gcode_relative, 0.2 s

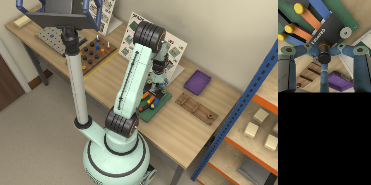R 367 92 73, -1 0 -100, 99 16 -1, 22, tips 0 -20 131, 17 9 131, -17 9 131. Base. Camera -372 -378 1322, 43 35 -83, 64 -77 0

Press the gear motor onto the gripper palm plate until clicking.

G91 G1 X0.1 Y0.1 Z-0.6 A0.0 B0.0 C0.0 S7.7
